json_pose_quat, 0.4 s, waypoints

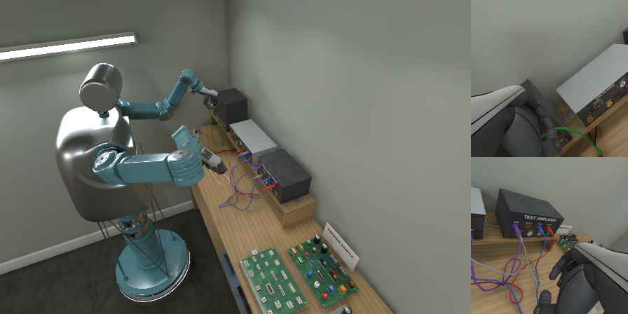R 437 -221 1023, 17 12 -98, 58 -82 0, 11, tips 17 28 106, 18 66 108, 7 43 74. L 577 185 1105, 4 -14 -99, -100 4 -5, 0, tips 18 -38 106, 19 -51 108, 7 -45 62. Base. Camera 219 -1002 1743, 29 73 -62, 92 -40 -4
{"right": {"position": [0.437, -0.221, 1.023], "rotation": [0.032, -0.948, -0.300, -0.100], "gripper": 0.011, "thumb": [0.017, 0.028, 0.106], "index": [0.018, 0.066, 0.108], "middle": [0.007, 0.043, 0.074]}, "left": {"position": [0.577, 0.185, 1.105], "rotation": [0.034, 0.689, -0.721, 0.068], "gripper": 0.000, "thumb": [0.018, -0.038, 0.106], "index": [0.019, -0.051, 0.108], "middle": [0.007, -0.045, 0.062]}, "base": [0.000, 0.000, 0.000]}

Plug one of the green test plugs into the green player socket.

{"right": {"position": [0.438, -0.220, 1.023], "gripper": 0.012, "middle": [0.007, 0.043, 0.073]}, "left": {"rotation": [0.039, 0.688, -0.721, 0.070], "thumb": [0.018, -0.044, 0.103], "index": [0.020, -0.044, 0.104], "middle": [0.007, -0.045, 0.063]}, "base": [0.000, 0.001, 0.000]}
